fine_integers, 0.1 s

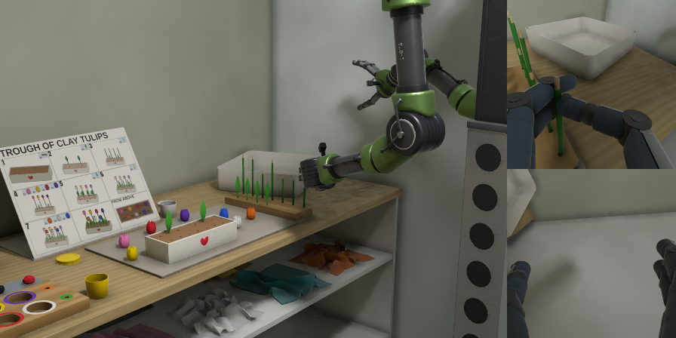R 572 -254 362, 99 -7 -12, 12 0 99, 126, tips 0 -75 146, 12 74 147, -12 74 147. L 477 60 128, 86 -44 -26, -45 -89 -1, 0, tips 0 -21 123, 12 -23 148, -12 -27 148. Base. Camera -872 1472 611, 73 -64 -23, -66 -75 0
57181,-25398,36238,13290,12451,10980,12610,0,-7490,14557,1151,7371,14671,-1152,7370,14671,47741,6005,12807,22279,-5420,17127,0,0,-2073,12294,1151,-2342,14770,-1152,-2687,14790,0,0,0

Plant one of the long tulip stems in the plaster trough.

57184,-25393,36237,13294,12448,10987,12610,0,-7483,14560,1151,7360,14675,-1152,7360,14675,47485,6181,13466,22054,-5382,17385,0,0,-2167,12227,1151,-1971,14688,-1152,-2295,14718,-11,17,0
